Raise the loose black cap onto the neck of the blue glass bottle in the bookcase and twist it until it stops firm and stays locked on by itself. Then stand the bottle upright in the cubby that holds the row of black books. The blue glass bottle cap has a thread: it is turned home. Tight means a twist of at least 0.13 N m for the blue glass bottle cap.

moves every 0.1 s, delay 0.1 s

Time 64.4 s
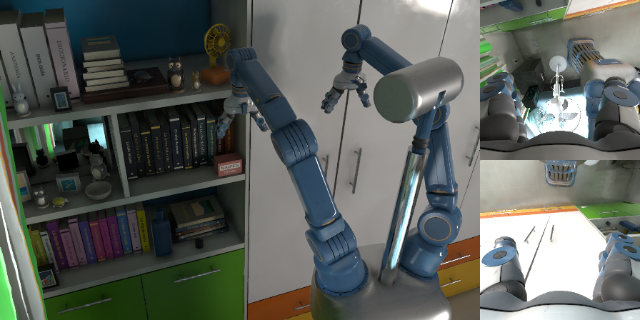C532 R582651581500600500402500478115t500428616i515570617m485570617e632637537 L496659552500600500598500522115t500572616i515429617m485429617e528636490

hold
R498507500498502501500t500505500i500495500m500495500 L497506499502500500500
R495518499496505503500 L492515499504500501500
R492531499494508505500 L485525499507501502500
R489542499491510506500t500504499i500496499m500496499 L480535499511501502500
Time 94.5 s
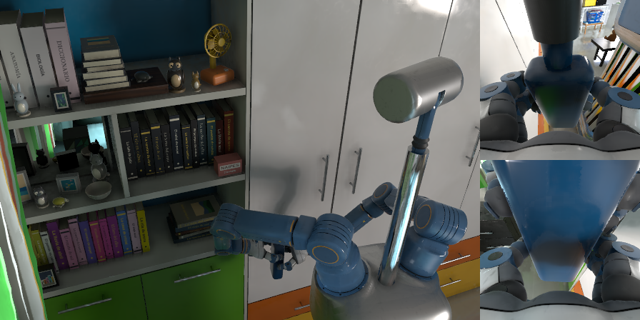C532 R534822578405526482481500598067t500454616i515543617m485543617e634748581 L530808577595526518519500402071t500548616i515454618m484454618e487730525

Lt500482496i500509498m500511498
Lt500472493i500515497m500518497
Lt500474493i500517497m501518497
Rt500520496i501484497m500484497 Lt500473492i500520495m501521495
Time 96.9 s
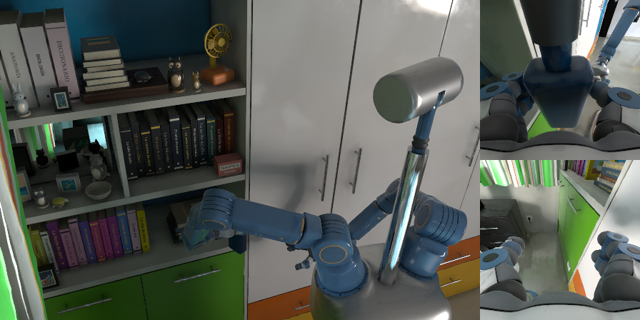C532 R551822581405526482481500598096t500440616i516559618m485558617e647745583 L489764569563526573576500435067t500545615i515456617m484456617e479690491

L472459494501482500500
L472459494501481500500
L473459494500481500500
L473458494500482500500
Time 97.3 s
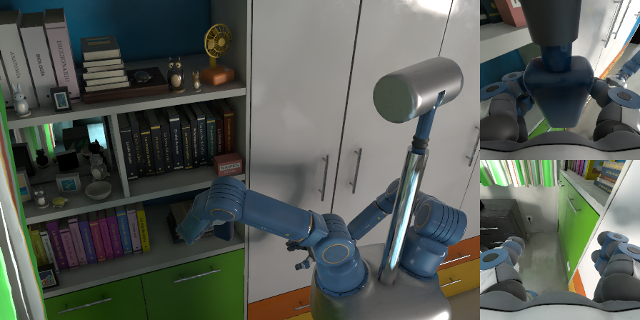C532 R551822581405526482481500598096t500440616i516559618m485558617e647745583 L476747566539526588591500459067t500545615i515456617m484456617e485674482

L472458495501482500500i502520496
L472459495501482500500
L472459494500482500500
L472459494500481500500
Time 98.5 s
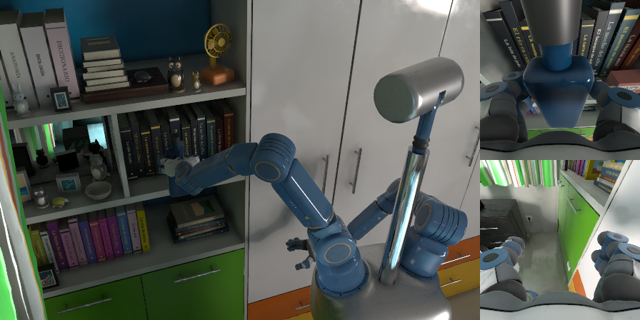C532 R552822581405526482481500598096t500440616i516559618m485558617e647745583 L441697566468526591594500533067t500545615i515456617m484456617e515643482

L486497539e473520505
L488500537
L489501533
L490502530
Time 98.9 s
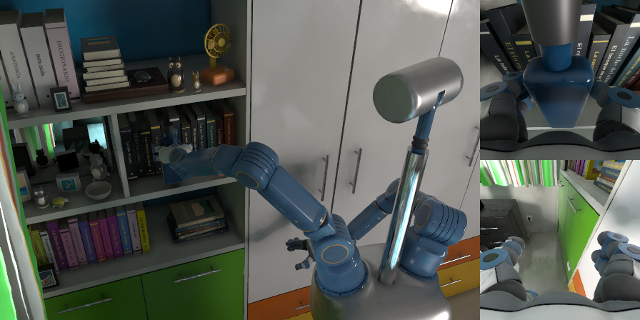C532 R551822581405526482481500598096t500440616i516559618m485558617e647745583 L433695584467526591594499535067t500545615i515456617m484456617e504650485

L493506519
L498509508
L501506501
hold
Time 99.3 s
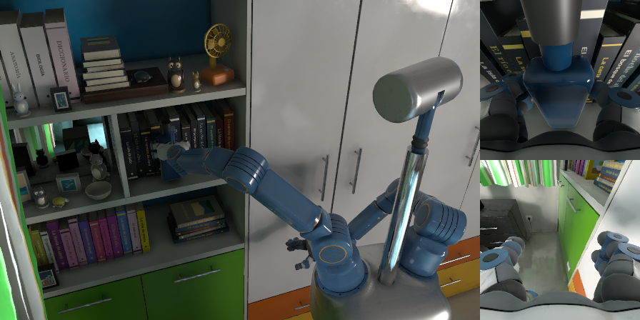C532 R551822581405526482481500598096t500440616i516559618m485558617e647745583 L431698592467526591594500535067t500545615i515456617m484456617e498656489

hold
hold
hold
hold
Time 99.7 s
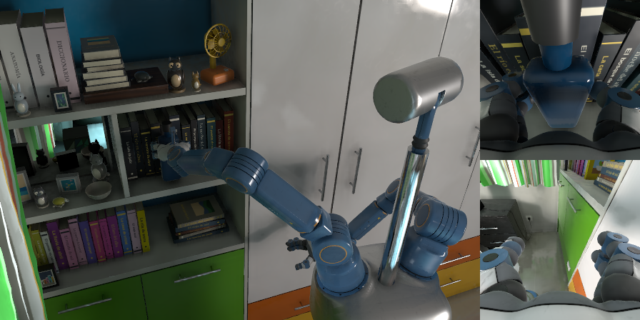C532 R551822581405526482481500598096t500440616i516559618m485558617e647745583 L431698591467526591594500535067t500545615i515456617m484456617e498657489

hold
hold
hold
L500500499
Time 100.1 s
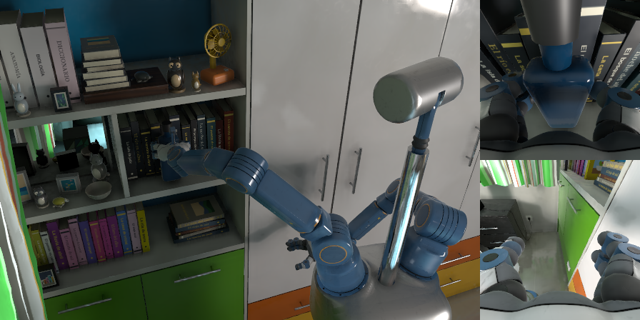C532 R551822581405526482481500598096t500440616i516559618m485558617e647745583 L431698591467526591594500535067t500545615i515456617m484456617e498657489

L500502499
L500503499
L501504499
L501504499
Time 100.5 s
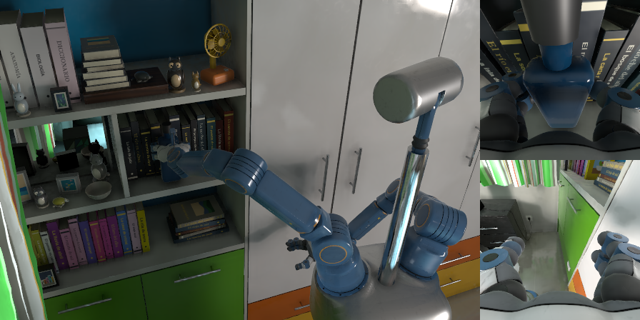C532 R551822581405526482481500598096t500440616i516559618m485558617e647745583 L430700591467526591594500535067t500545615i515456617m484456617e497657489

L501503500
L501503500
L500505499
L500507498500500500500
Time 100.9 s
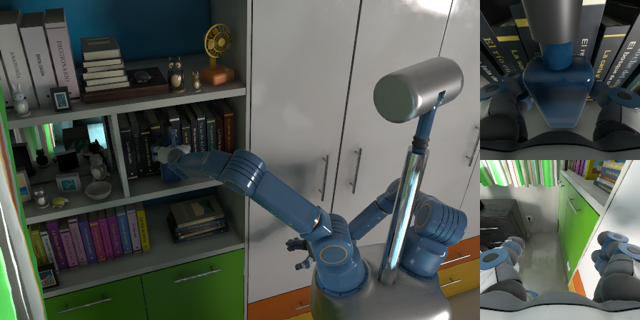C532 R552822581405526482481500598096t500440616i516559618m485558617e647745583 L431701592467526591594500535067t500545615i516456617m485455617e497658488

L500499499t500475493i499520496m499522495
hold
hold
hold
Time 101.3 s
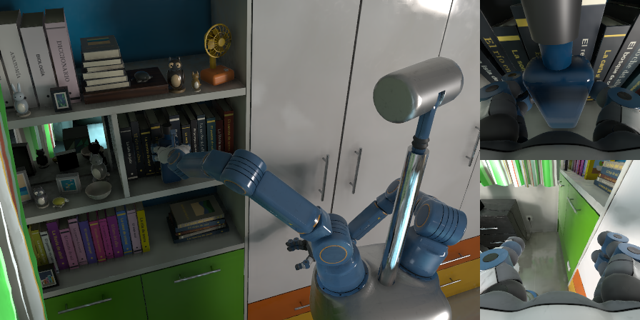C532 R551822581405526482481500598096t500440616i516559618m485558617e647745583 L431701591467526591594500535067t500544615i515456617m485455617e497658488

hold
hold
L500500499t500487498i500511499m500512499
L500500498t500501500i500501500m500501500
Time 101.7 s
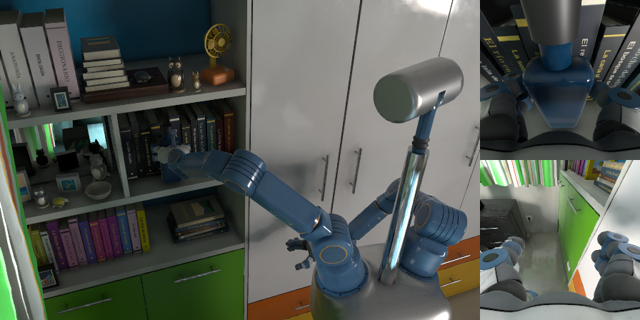C532 R552822581405526482481500598096t500440616i516559618m485558617e647745583 L431701591467526591594500535067t500544615i515456617m484455617e497658488

Li500499500m500499500
Lt500501500i500499500m500499500
Lt500501500i500498500m500498500
L501500498t500502500i500498500m500498500
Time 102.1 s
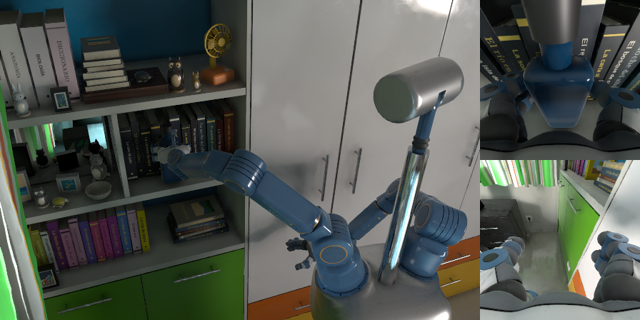C532 R552822581405526482481500598096t500440616i516559618m485558617e647745583 L431701591467526591594500534071t500547615i515454617m484453617e497658488

L504500491t500509500i500491500m500491500
L507499482t500514500i500487500m500487500
L509497475t500512500i500489500m500490500
L511497471t500507500
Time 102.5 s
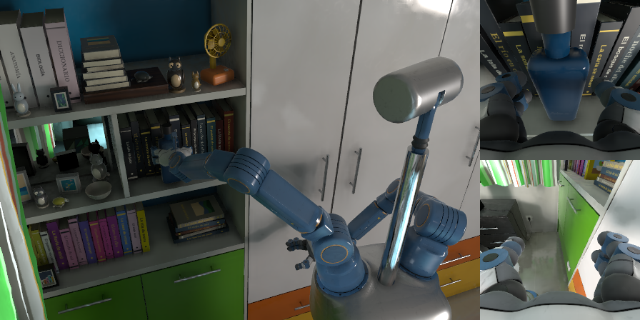C532 R551822581405526482481500598096t500440616i516559618m485558617e647745583 L433701586467526591594500535089t500556616i515445618m485444618e499655486

L513494467
L514491463
L514489462
L513489464
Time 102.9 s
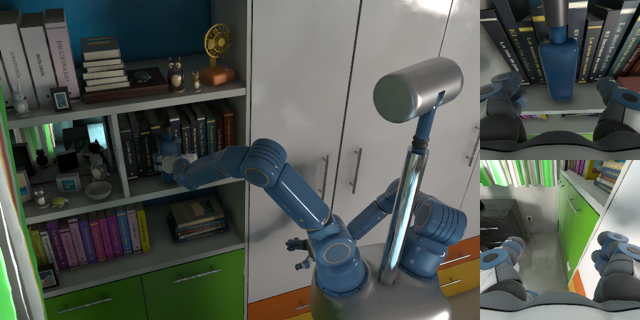C532 R551822581405526482481500598096t500440616i516559618m485558617e647745583 L438698573466526591594500535097t500561616i515441618m485441618e509646482

L510492472
L506495481
L503497491
hold
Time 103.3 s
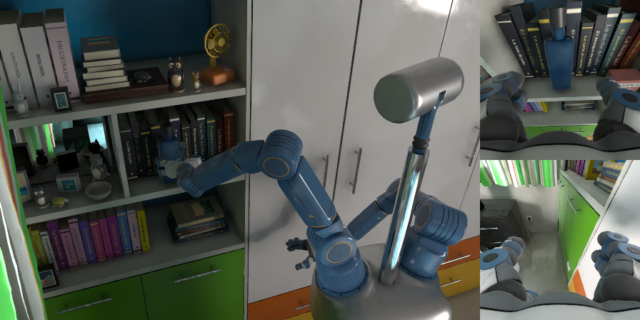C532 R552822581405526482481500598096t500440616i516559618m485558617e647745583 L442695560466526591594500535097t500561616i515441618m485441618e519640482

L500500500
hold
hold
hold
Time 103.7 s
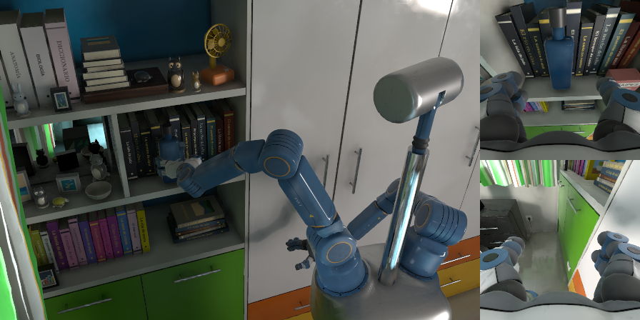C532 R552822581405526482481500598096t500440616i516559618m485558617e647745583 L442695560467526591594500535097t500561616i515441618m485441618e520640482

hold
hold
hold
hold
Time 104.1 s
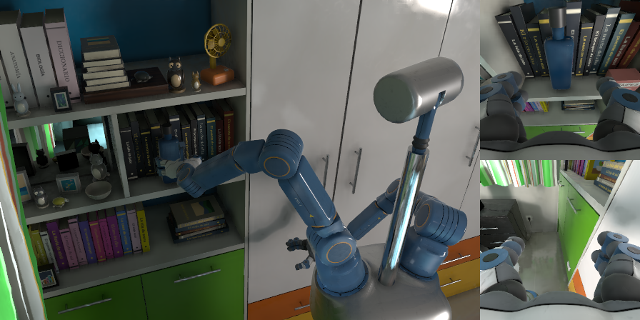C532 R552822581405526482481500598096t500440616i516559618m485558617e647745583 L442695560467526591594500535097t500561616i515441618m485441618e520640482

hold
hold
hold
hold
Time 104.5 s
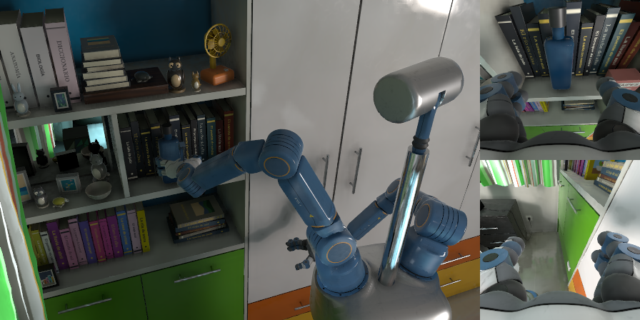C532 R552822581405526482481500598096t500440616i516559618m485558617e647745583 L442695560467526591594500535097t500561616i515441618m485441618e520640482

hold
hold
hold
hold
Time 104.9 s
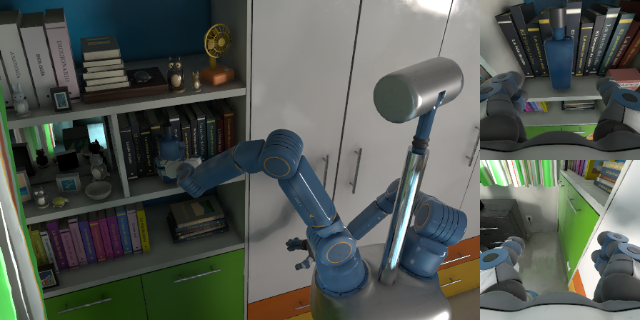C532 R552822581405526482481500598096t500440616i516559618m485558617e647745583 L442695560467526591594500535097t500561616i515441618m485441618e520640482

done
